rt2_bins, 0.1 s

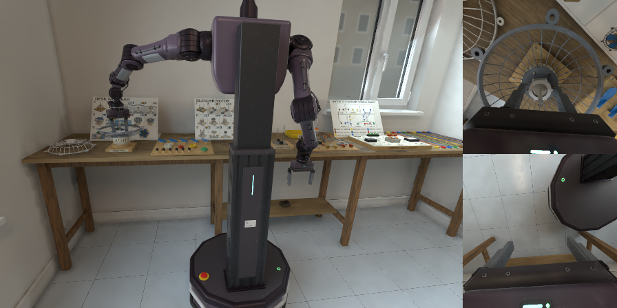R 118 -336 642, 0 0 -100, 0 100 0, 110. L 442 640 859, 0 -1 -100, 54 -84 0, 60. Base. Camera -989 222 1184, 94 -15 -31, -15 -99 3

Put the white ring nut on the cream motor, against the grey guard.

0 128 128 128 128 128 128 0 128 129 128 128 128 172 116 128 128 128
